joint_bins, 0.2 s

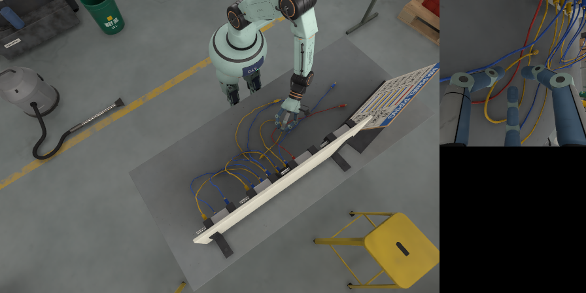R joints -6 40 122 76 -47 42, 498 -124 915, 41 -66 -63, -56 -72 40, 29, tips 0 -22 147, 19 11 147, -20 11 147. Torso joints 314. Base. Camera 835 -601 2083, -35 14 -93, 55 83 -8

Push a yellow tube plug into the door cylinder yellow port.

129 137 132 103 120 148 36 128 130 128 126 126 128 130 127 128 128 128 128 128
